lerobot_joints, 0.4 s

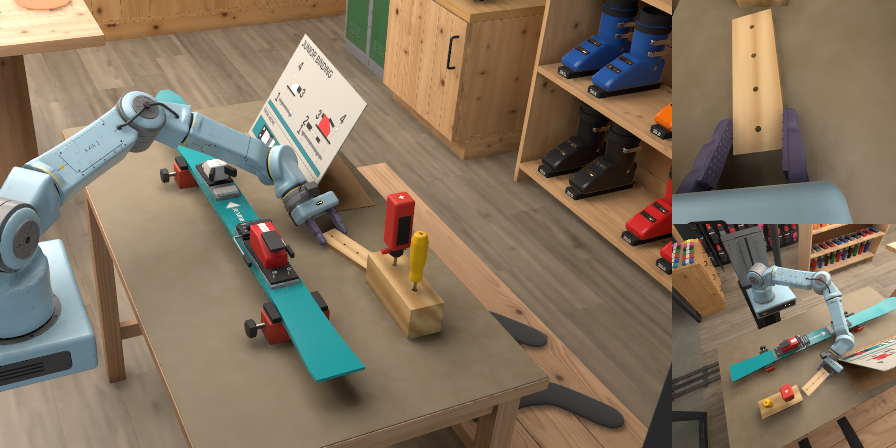R joints 133 -84 124 66 -163 -59 117, 704 94 16, 26 -79 -56, -95 -31 0, 49. Torso joints 569. Base. Camera 36 -1313 1069, 37 75 -55, 91 -41 5
{"j1.pos": 133.4, "j2.pos": -83.7, "j3.pos": 124.5, "j4.pos": 66.4, "j5.pos": -163.2, "j6.pos": -59.4, "j7.pos": 116.5, "grip.pos": 68, "t1.pos": 569.4, "forward.pos": 0.0, "left.pos": 0.0, "turn_left.pos": 0.0}

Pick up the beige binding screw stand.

{"j1.pos": 132.7, "j2.pos": -82.7, "j3.pos": 123.3, "j4.pos": 67.3, "j5.pos": -162.1, "j6.pos": -59.6, "j7.pos": 115.1, "grip.pos": 56, "t1.pos": 569.7, "forward.pos": 0.0, "left.pos": -0.2, "turn_left.pos": 0.0}
